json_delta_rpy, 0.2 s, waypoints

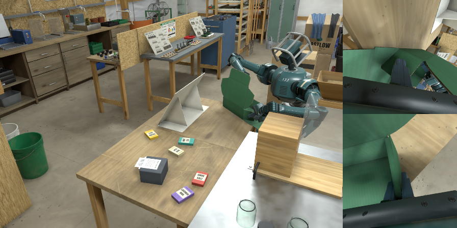R 506 -60 833, 51 1 -86, 2 -100 0, 9. L 545 232 849, 12 -79 -60, 12 -58 80, 0. Base. Camera 1579 1503 1696, -31 -83 -46, -93 37 -4

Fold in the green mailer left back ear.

{"right": {"position": {"x": 0.1, "y": -0.4, "z": -4.0}, "rotation": {"roll": 0.0, "pitch": 0.0, "yaw": -0.7}, "grip": 0.00}, "left": {"position": {"x": -24.3, "y": -26.5, "z": -0.7}, "rotation": {"roll": 12.2, "pitch": -12.7, "yaw": -4.4}}, "base": {"forward": 0.1, "left": -0.1, "turn_left": 0.0}}
